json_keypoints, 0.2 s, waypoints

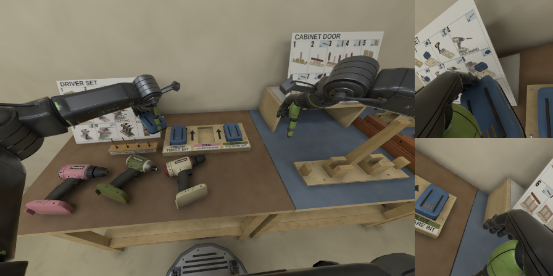R 456 -309 229, -1 1 -100, 98 -17 -1, 92, tips 15 -7 125, 21 100 126, 4 101 126, -13 101 121, -27 98 105. L 603 181 158, 3 4 -100, -82 -56 -5, 96, tips 15 13 122, 21 -113 121, 4 -112 123, -12 -111 120, -28 -103 103. Base. Camera 104 -8 542, 70 -6 -71, -9 -100 0
{"right": {"points": [456.5, -309.9, 348.5, 400.6, -299.3, 228.9, 511.0, -318.8, 228.1], "thumb": [15.0, -6.7, 124.6], "index": [21.3, 100.2, 125.7], "middle": [3.9, 100.5, 125.6], "ring": [-12.7, 101.0, 121.5], "little": [-27.5, 98.4, 105.4]}, "left": {"points": [599.4, 176.6, 278.2, 555.2, 148.5, 155.7, 650.8, 213.9, 161.0], "thumb": [14.8, 13.2, 122.1], "index": [21.2, -112.6, 120.6], "middle": [4.1, -111.6, 123.3], "ring": [-12.0, -111.3, 119.5], "little": [-27.7, -103.1, 103.0]}, "base": [0.0, 0.0, 0.000]}

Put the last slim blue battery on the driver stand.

{"right": {"points": [456.4, -310.2, 348.5, 400.3, -299.4, 229.0, 510.9, -318.9, 228.1], "thumb": [14.9, -7.4, 124.8], "index": [21.2, 100.5, 125.7], "middle": [4.0, 101.0, 125.6], "ring": [-12.6, 101.8, 121.3], "little": [-28.0, 100.1, 104.5]}, "left": {"points": [605.8, 127.1, 279.1, 558.9, 103.0, 156.9, 660.3, 157.8, 161.6], "thumb": [9.8, -13.9, 124.1], "index": [20.3, -89.7, 126.4], "middle": [4.5, -94.5, 125.4], "ring": [-11.0, -99.5, 122.5], "little": [-27.8, -103.3, 103.0]}, "base": [-0.1, 0.1, 0.000]}
